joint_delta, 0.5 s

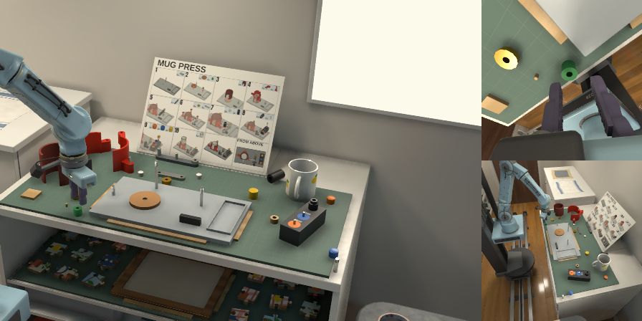R joints -2 14 -24 127 -3 48 -9, 403 -118 925, -1 1 -100, -53 -85 0, 32. Torso joints 443. Base. Camera -825 -861 1762, 86 22 -46, 27 -96 5

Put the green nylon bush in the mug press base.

R496505506519512461506500 B500500500
